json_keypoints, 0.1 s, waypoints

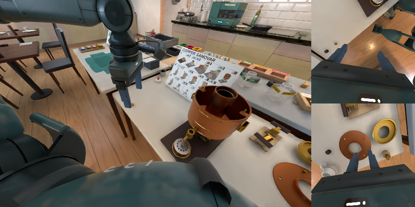R 423 -492 193, 0 1 -100, 72 -70 0, 28. L 330 200 282, 0 -1 -100, -99 -15 0, 90. Base. Head 22 45. Camera 105 30 506, 66 26 -70, 37 -93 0
{"right": {"points": [422.1, -493.0, 312.7, 405.2, -475.4, 192.7, 439.8, -509.3, 192.7]}, "left": {"points": [330.6, 200.3, 402.1, 275.9, 191.4, 282.3, 384.5, 207.9, 281.8]}, "base": [0.0, 0.0, 0.000], "head": [0.381, 0.780]}

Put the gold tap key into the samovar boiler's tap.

{"right": {"points": [423.4, -584.9, 282.6, 411.7, -563.9, 162.5, 436.4, -605.5, 162.6]}, "left": {"points": [330.7, 200.2, 402.0, 275.9, 191.4, 282.2, 384.6, 207.9, 281.8]}, "base": [0.0, 0.3, 0.000]}
